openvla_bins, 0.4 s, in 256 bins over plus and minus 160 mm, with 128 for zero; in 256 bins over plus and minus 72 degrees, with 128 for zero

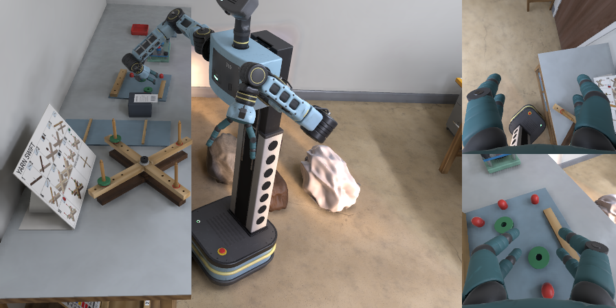R -437 -407 2289, 21 17 96, 92 29 -26, 58, tips 19 -37 131, 19 37 131, -19 37 131, -19 -37 131. L 2 -19 1263, -28 94 19, -96 -28 -3, 112, tips 19 66 131, 19 -66 131, -19 -66 131, -19 66 131. Base. Camera 1196, 7 -79 -61

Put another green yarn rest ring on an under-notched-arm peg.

118 113 141 132 129 126 111 128 132 127 128 121 128 128 121 127 128 135 127 128 128 128 128 128 128 255 128 128 128 128 128 128 128 128 128 128 128 128 128 128 128
